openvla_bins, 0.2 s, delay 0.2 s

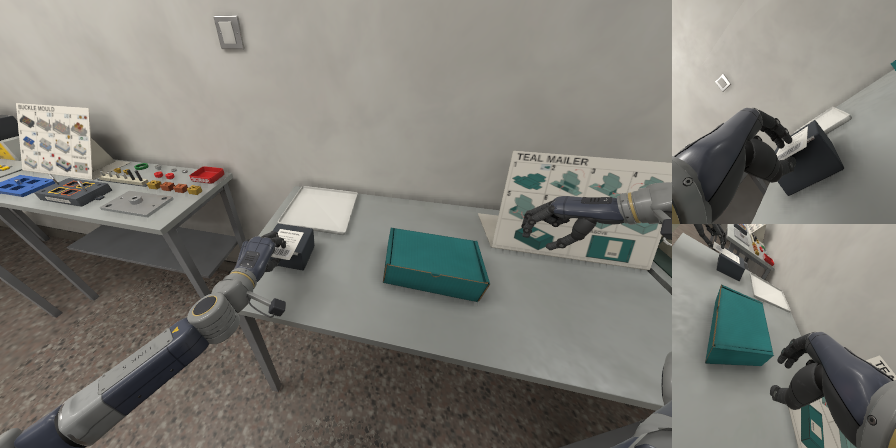R 476 32 552, -15 67 73, -69 -59 41, 36, tips 15 22 124, 23 72 125, 6 73 125, -10 40 66, -22 39 60. L -154 75 636, 17 7 98, -15 99 -5, 20, tips 15 -29 124, 24 -64 126, 6 -64 125, -10 -40 66, -22 -39 59. Base. Head -2 38. Camera 539, 0 -78 -62

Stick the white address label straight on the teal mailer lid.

128 128 128 128 128 128 96 128 128 128 128 128 128 128 128 128 128 128 128 128 128 128 128 126 125 128 128 128 13 128 125 128 128 130 128 128 131 128 128 128 128 128 128 128 128 128 128 128 128
